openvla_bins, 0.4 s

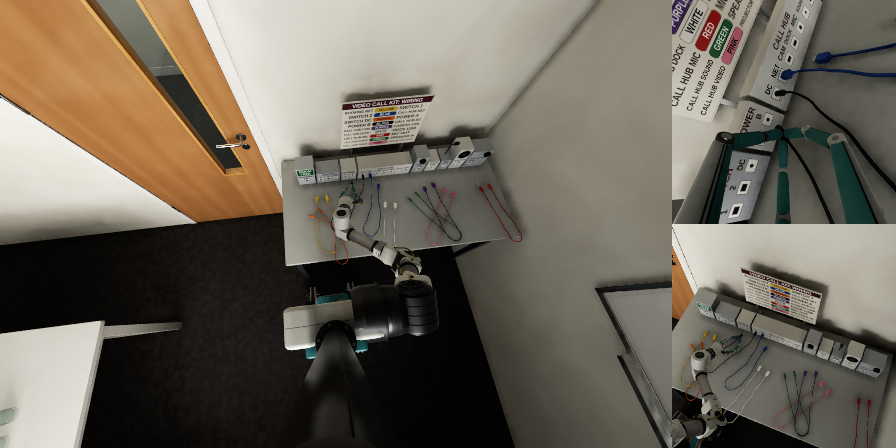R 87 -209 1322, 21 -64 74, -12 74 66, 5, tips 0 -9 198, 7 3 199, -10 4 199. Base. Camera 1203, 0 -36 -93

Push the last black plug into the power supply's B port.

136 120 129 132 111 80 0 128 128 128 128 128 128 128 128 128 128 128 128
